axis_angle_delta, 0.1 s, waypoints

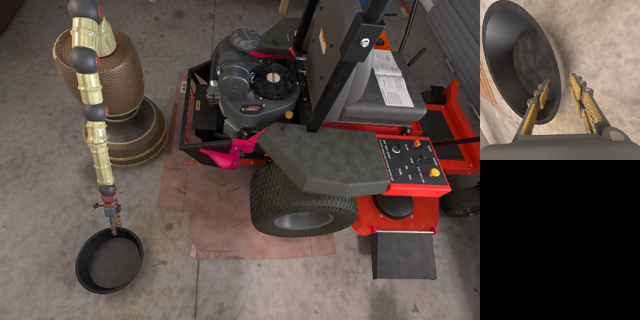R 73 -711 82, 3 -52 -85, -5 85 -52, 45. Camera 613 -1182 1727, 10 51 -86, 99 -1 11

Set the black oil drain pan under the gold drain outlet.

position: 0.0 0.1 -0.1; rotation: -1.00 0.02 0.03 1.0
